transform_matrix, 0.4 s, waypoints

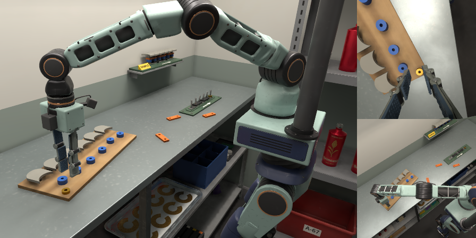R 442 500 85, 0 -1 -100, -100 0 0, 31. Base. Camera -156 963 531, 46 -80 -38, -86 -51 6
matrix: 0.004 -1.000 -0.005 0.442 -1.000 -0.004 -0.008 0.500 0.008 0.005 -1.000 0.085; gripper: 0.031
base: 0.000 0.000 0.000

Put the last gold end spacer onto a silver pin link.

matrix: 0.005 -1.000 -0.003 0.442 -1.000 -0.005 0.003 0.519 -0.003 0.003 -1.000 0.061; gripper: 0.030
